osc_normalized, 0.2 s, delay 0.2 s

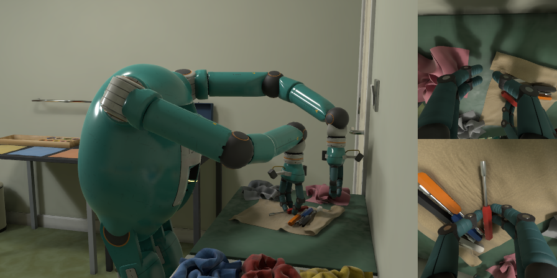R 441 32 838, -1 0 -100, -64 77 0, 13, tips 0 -16 146, 12 14 147, -12 14 147. L 566 115 874, 1 -8 -100, -9 -99 8, 17, tips 0 18 145, 12 -16 147, -12 -16 147. Base. Camera 572 -1354 1299, -27 95 -17, 96 27 -1

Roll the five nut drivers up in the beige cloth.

[0.000, 0.000, 0.000, 0.000, 0.000, 0.000, 1.00, 0.000, 0.000, 0.000, 0.000, 0.000, 0.000, 0.000, 0.000, 0.000, -0.006, -0.011, 0.012, 0.000, -0.007, 0.082, 0.74, 0.000, 0.000, 0.000, 0.000, 0.000, 0.000, 0.000, 0.000, 0.000, 0.000, 0.000, 0.000]
